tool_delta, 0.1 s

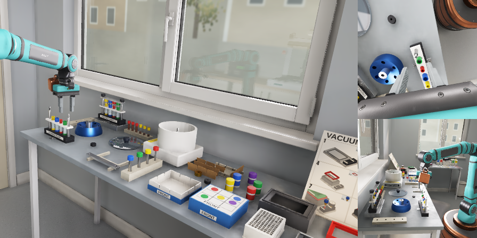R -507 376 1363, 0 100 0, -66 0 -75, 44. Camera 533, 3 26 97, 99 -10 0

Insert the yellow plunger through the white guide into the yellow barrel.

R578485481500500514500
